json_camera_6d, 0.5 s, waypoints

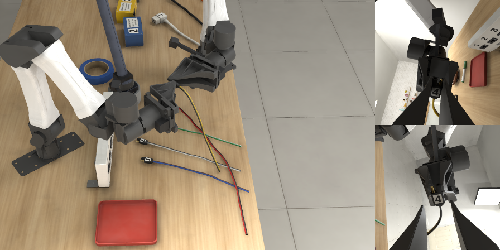R -41 -91 1295, 75 -46 47, 3 -69 -72, 38. L -41 -118 1318, -61 55 -57, -2 71 70, 16. Camera 1055, 2 -72 -70
{"right": {"position": [-0.041, -0.091, 1.295], "rotation": [-0.656, -0.559, 0.506, 0.035, -0.692, -0.721], "gripper": 0.038}, "left": {"position": [-0.041, -0.118, 1.318], "rotation": [-0.793, -0.440, 0.422, -0.020, 0.711, 0.703], "gripper": 0.016}}

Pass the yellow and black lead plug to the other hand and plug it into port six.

{"right": {"position": [-0.036, -0.097, 1.300], "rotation": [-0.656, -0.559, 0.506, 0.035, -0.692, -0.721], "gripper": 0.038}, "left": {"position": [-0.041, -0.119, 1.318], "rotation": [-0.794, -0.440, 0.420, -0.020, 0.709, 0.705], "gripper": 0.007}}
